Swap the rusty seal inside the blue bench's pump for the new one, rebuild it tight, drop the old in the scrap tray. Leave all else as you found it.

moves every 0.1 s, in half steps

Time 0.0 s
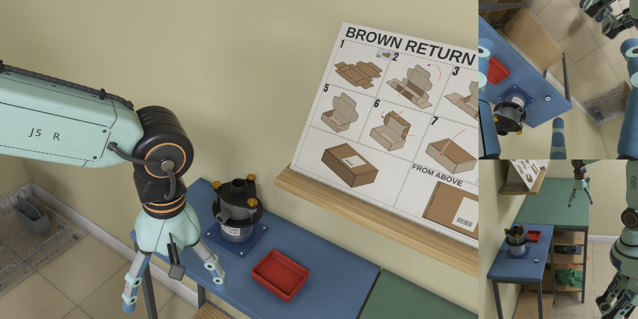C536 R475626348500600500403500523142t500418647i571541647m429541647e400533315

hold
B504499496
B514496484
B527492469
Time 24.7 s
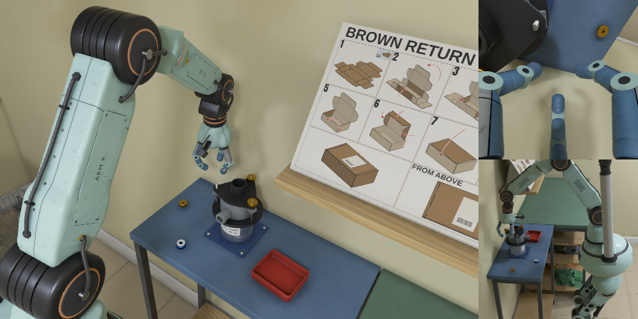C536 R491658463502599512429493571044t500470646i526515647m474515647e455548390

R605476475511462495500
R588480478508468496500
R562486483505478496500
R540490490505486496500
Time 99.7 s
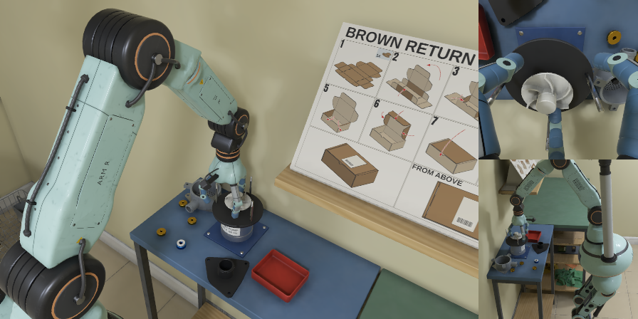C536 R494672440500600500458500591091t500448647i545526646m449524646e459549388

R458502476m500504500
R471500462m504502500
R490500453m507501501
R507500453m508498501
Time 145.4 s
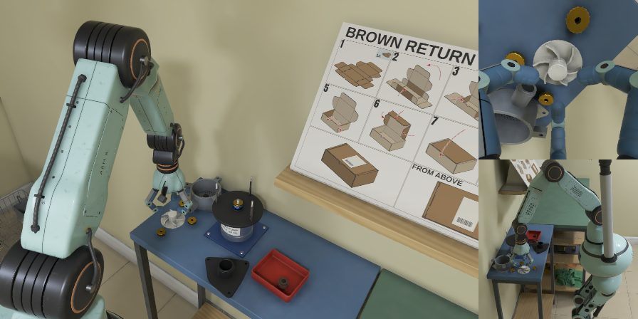C536 R455695455500600500416500554046t500468632i527515632m474515632e446559407

R503548500
R500542500
R500528500
R500512500
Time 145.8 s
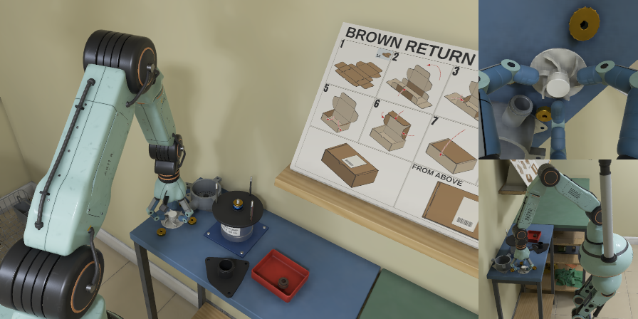C536 R455703455500600500416500554046t500468632i527515632m474515632e448564412

hold
R500500500
hold
Rt500504500i496498500m504498500
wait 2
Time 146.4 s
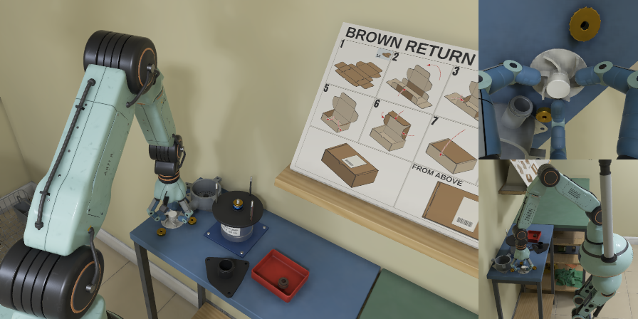C536 R455703455500600500416500554041t500471632i524514632m476514632e448564412

Rt500505500i496498500m504498500
Rt500505500i496498500m504498500
hold
Rt500503500i496498500m504498500
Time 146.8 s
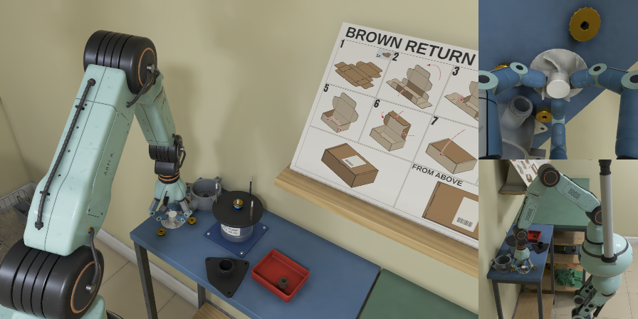C536 R455703455500600500416500554032t500476632i521512632m480512632e448564412

Rt500503500i496498500m504498500
Rt500503500i496498500m504498500
Rt500503500i496498500m504498500
Rt500504500i500500501m504498500
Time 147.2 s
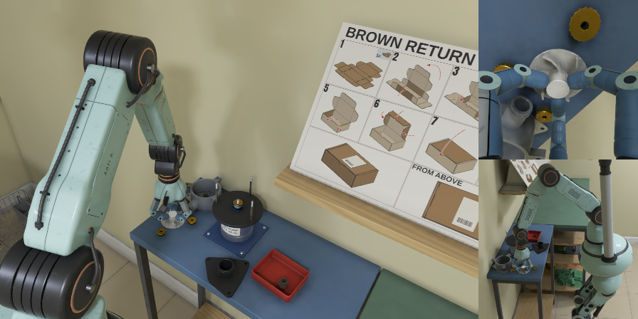C536 R455703455500600500416500554023t500480633i517510633m484510633e448564412

Rt500501499i498498499m502498499
Rt500504497i493495495m507496495
Rt500505496i491494494m508495494
R500498500i491495494
R500488500i492496495
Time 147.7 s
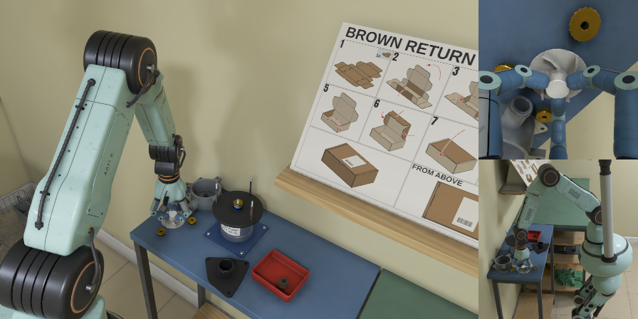C536 R455703455500600500416500554021t500480632i516509632m485509632e448564412

R500472500
R500444500
R500418497i492495495
R501396498t500506496i491495494m508495494
